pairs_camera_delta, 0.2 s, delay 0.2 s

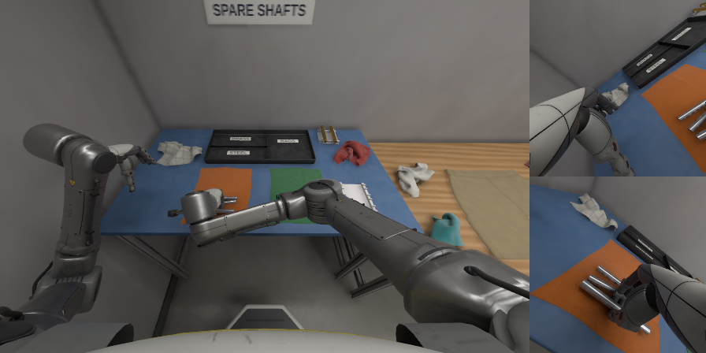R -198 135 699, 0 67 75, -2 -75 67, 9, tips 17 38 134, 24 64 135, 7 63 135, -11 64 131. L -409 -9 593, 0 67 74, 0 74 -67, 104, tips 9 10 133, 25 -112 135, 6 -113 135, -11 -113 131. Base. Head 0 48. Camera 630, 0 -67 -75

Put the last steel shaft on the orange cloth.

R: position x=+0 y=+1 z=+1 rotation rx=-0.1 ry=+0.0 rz=+0.0 grip=+1 thumb thumb_x=+0 thumb_y=+0 thumb_z=-1 index index_x=+0 index_y=+1 index_z=+0 middle middle_x=+0 middle_y=+1 middle_z=+0 ring ring_x=+0 ring_y=+1 ring_z=+0 | L: position x=+0 y=+0 z=+0 rotation rx=+0.0 ry=+0.0 rz=+0.0 | base forward=+0 left=+0 turn_left=+0.0
